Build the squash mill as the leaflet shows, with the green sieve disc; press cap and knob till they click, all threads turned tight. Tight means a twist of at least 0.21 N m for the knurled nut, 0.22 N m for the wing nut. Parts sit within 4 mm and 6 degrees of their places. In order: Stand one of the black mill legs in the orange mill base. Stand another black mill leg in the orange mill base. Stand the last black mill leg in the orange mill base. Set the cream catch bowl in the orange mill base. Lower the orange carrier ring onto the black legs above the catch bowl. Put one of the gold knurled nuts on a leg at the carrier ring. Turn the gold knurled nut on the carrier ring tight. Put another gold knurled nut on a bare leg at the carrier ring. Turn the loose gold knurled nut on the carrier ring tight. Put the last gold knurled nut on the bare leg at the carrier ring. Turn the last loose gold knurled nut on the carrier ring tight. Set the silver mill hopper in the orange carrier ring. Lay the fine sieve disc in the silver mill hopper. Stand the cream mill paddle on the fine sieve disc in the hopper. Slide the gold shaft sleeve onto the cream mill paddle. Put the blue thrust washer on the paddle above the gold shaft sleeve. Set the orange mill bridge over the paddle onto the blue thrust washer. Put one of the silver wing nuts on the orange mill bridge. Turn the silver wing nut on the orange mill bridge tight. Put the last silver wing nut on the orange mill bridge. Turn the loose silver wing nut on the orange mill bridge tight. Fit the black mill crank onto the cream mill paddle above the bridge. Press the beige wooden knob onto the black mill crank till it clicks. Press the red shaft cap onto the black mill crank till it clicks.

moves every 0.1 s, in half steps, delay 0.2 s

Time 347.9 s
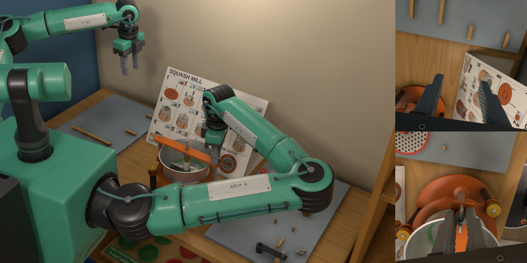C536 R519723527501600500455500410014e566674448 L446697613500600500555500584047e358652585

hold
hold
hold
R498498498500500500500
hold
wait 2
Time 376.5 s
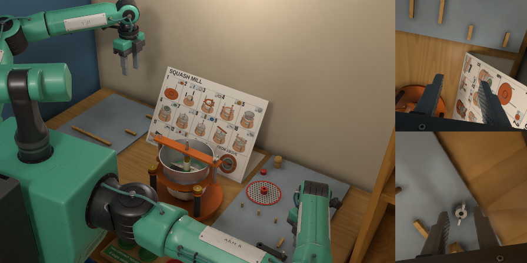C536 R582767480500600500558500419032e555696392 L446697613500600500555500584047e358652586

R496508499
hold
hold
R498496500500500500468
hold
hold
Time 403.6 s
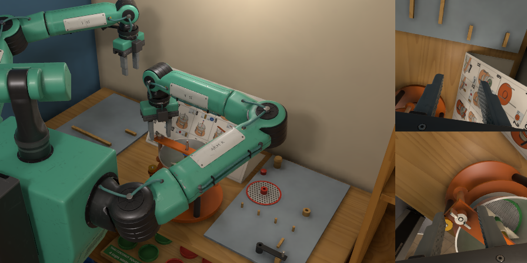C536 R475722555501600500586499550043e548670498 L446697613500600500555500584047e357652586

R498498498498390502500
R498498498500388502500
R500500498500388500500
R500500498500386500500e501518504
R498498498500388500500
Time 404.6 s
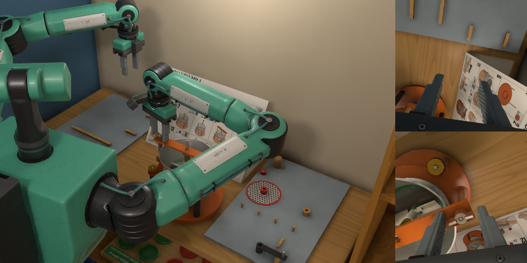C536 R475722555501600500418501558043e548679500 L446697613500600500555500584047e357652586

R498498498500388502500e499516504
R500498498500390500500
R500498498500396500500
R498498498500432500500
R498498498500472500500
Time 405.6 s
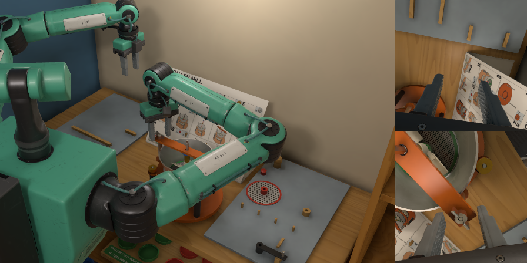C536 R475722555501600500412501453043e548683501 L446697613500600500555500584047e357652586

hold
R498500498500508500500
R498500498500544500500
R498500498500584500500e501486496
R498500498500608498500
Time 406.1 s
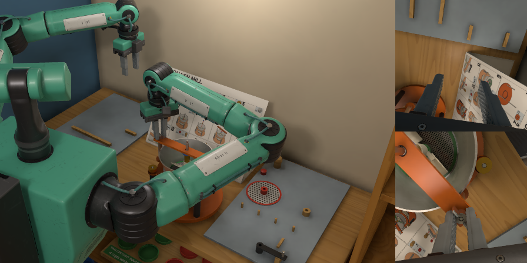C536 R475722555501600500410501457014e548683501 L446697613500600500555500584047e357652586

R498500498500610498500
R498500498500610498500
R498498498500610498500
R498498498500610498500e498486500
R498498498500612498500
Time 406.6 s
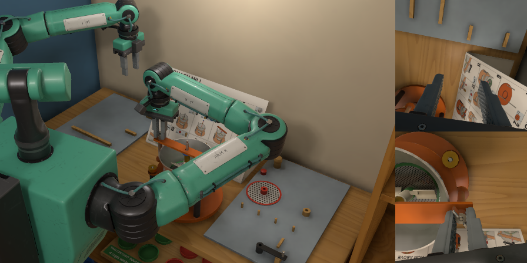C536 R475722555501600499417501556014e548679500 L446697613500600500555500584047e358652586

R498498498500612498500e498482498
R498498498500610498500
R498498498502612498500
R498498498502610498500e499480496
R498498498500610498500
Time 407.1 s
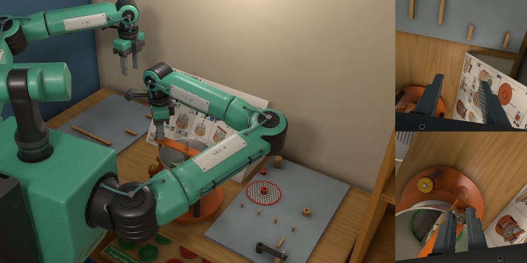C536 R475722555501600500502500600014e548675499 L446697613500600500555500584047e357652586

R498498498500606498500
R498498498500578500500
R498498498502548500500
R498498498502532500500
R498498498500530500500
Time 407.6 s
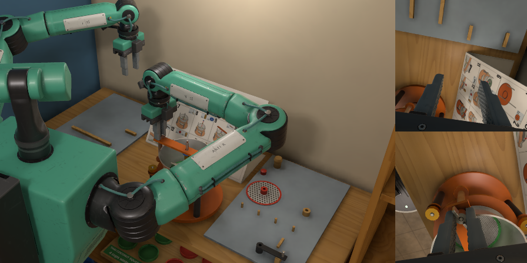C536 R475722555501600500571500571014e548671498 L446697613500600500555500584047e357652586

R498498498500530500500
R498498498500530498500
R498498498500528498500
R498498498500528500500e498492500
R498498498500528500500
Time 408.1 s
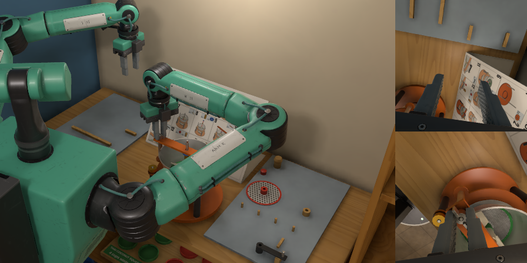C536 R475722555501600500587499550014e548670498 L446697613500600500555500584047e357652586

R498498498500528500500
R498498498500528500500
R498498498500530500500
R498498498500530500500
R498498498500528500500
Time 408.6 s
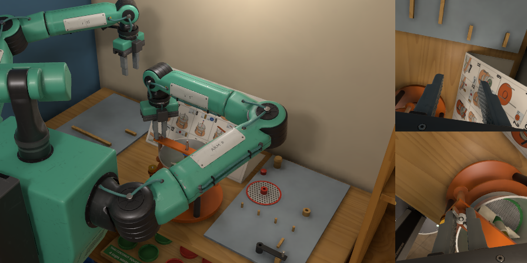C536 R475722555501600500596499528014e548669498 L446697613500600500555500584047e357652586

R498498498500530500500
R498498498500530498500
R498498498500528498500
R498498498500528500500
R498498498500522500500
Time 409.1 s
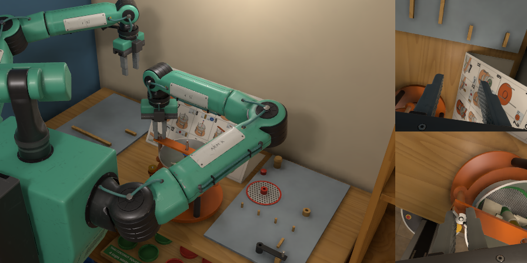C536 R475722555501600500600499502014e547668498 L446697613500600500555500584047e357652586

R498498498500516500500
R498498498500512500500
R498498498500496500500
hold
hold
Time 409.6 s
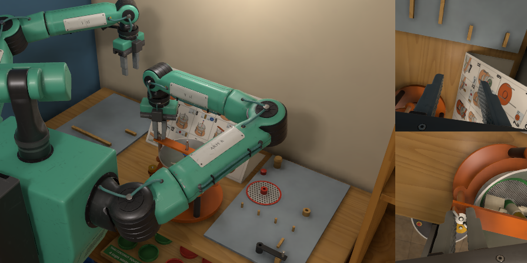C536 R475722555501600500599499488014e547667497 L446697613500600500555500584047e357652586

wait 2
R498498498500506500500
R498498498500512500500
hold
R498498498500506500500
hold
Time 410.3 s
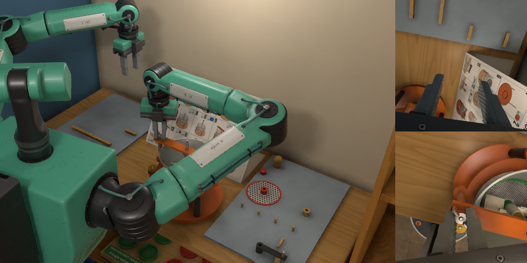C536 R475722555501600500599499488014e547667497 L446697613500600500555500584047e357652586

hold
R498498498500506500500
R498498498500510500500
hold
R498498498500506500500
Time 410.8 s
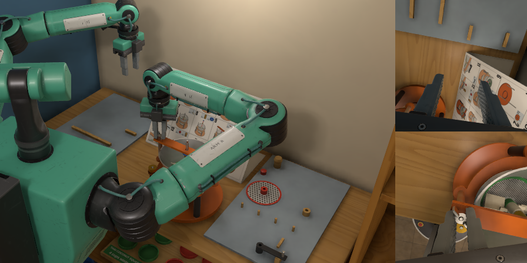C536 R475722555501600500599499484014e547667497 L446697613500600500555500584047e357652586

hold
hold
hold
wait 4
R501498496500508500500
R501498496500516500500
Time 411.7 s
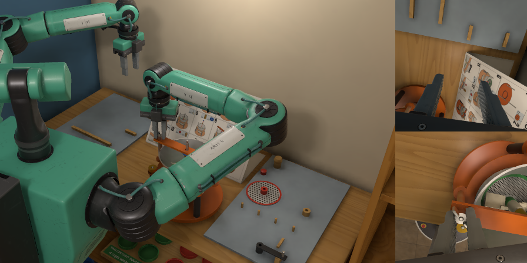C536 R475722555501600500598499481014e547667497 L446697613500600500555500584047e357652586

hold
R498498498500508498500
hold
hold
R501498496500502500529
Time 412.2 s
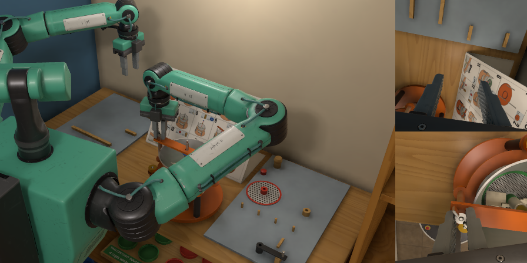C536 R475722555501600500597499475014e547666497 L446697613500600500555500584047e357652586

hold
R498498498
hold
R498496498
R501478494
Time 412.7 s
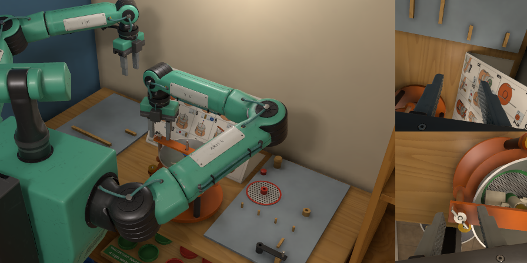C536 R475722555501600500597499474043e547666497 L446697613500600500555500584047e357652586

R507456485500498500500
R520444459500488500500
R533446435500478500496
R541456426500474500500
R540468432500474500500
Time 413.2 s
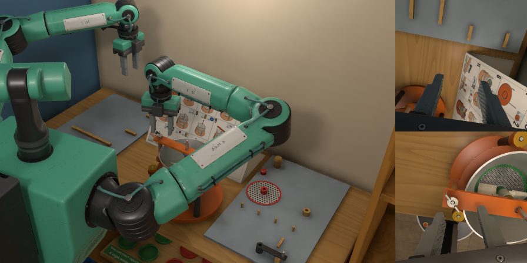C536 R478714550501600500598499479041e549664493 L446697614500600500555500584047e357652586

R535482444500478500500e529506443
R530494453500482500500e524506450
R524504462500484500500
R526512462500482500500
R539526448498478500500
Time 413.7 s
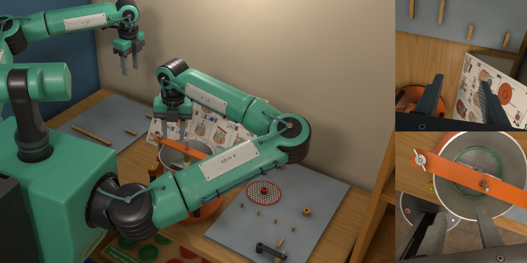C536 R487709535501600501600499499039e557664477 L446697613500600500555500584047e358652586

R552536433498474500500
R562544422500470500500
R567546419500468500500
R570546424500466500500
R571546428500466500500
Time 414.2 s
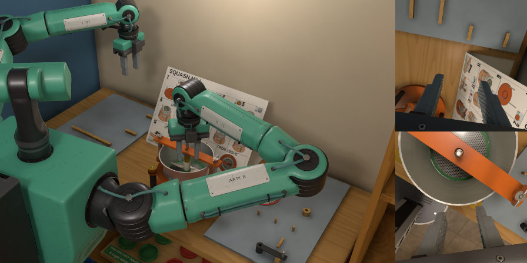C536 R500717519500600501598499522039e565673458 L446697613500600500555500584047e357652586

R574546431500466500500
R576548431500464500500
R578548436500464500500
R581548438500464500500
R582546443500466498500
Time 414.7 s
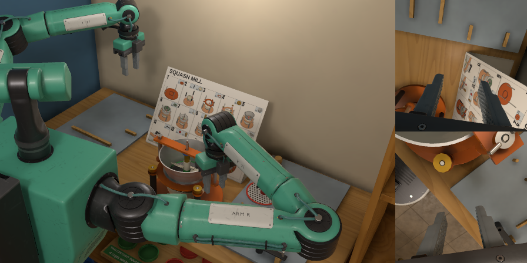C536 R520730501500600501586500551039e567687425 L446697613500600500555500584047e358652586

R584546445500466498500
R585546449500464498500e463518419
R586548454500464500500e466518432 Le506506501
R572550465500470500500e474512454
R556548476500478498500e485504475
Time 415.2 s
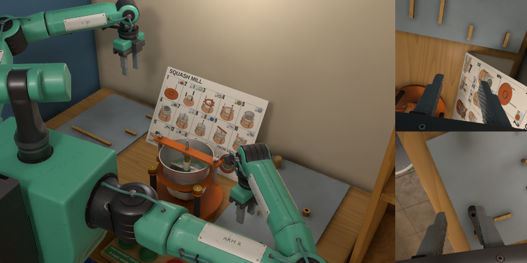C536 R544745485499600500564500577039e555695393 L446697613500600500555500584047e358653586

R531544488500486498500e493502493
R509534494
R500518498
hold
hold
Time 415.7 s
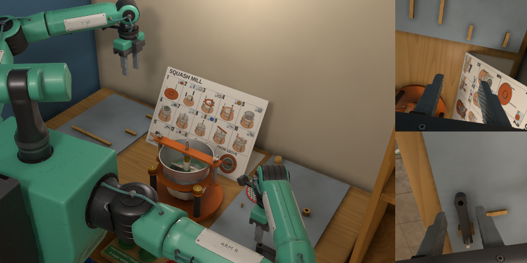C536 R552755482499600500555500584039e553696389 L446697613500600500555500584047e358652586

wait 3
R496496501
R495496503
hold
R498498500
hold
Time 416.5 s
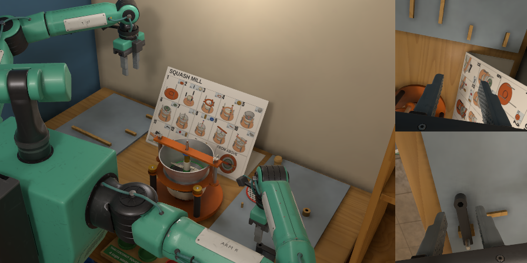C536 R552755482499600501555500584039e553696389 L446697613500600500555500584047e358652586

R498500498
R496516497
R496532497
R496546497
R498548498
R498540498
